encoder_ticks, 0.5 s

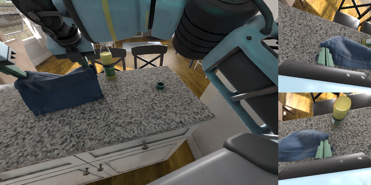R joints 149 -3 -98 66 -88 82 -111, 612 67 1076, 49 0 -87, 0 -100 0, 2. L joints 145 49 -92 96 86 -84 47, 612 281 1077, 49 -1 -87, 0 -100 0, 2. Torso joints 347. Camera 211 -26 1253, 69 -23 -69, -32 -95 0
3740,2018,931,2802,1044,2977,783,2,3695,2610,1004,3141,3025,1091,2581,2,347

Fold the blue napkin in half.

3768,2018,951,2797,1062,3006,776,1,3719,2606,1027,3135,3044,1051,2576,0,347
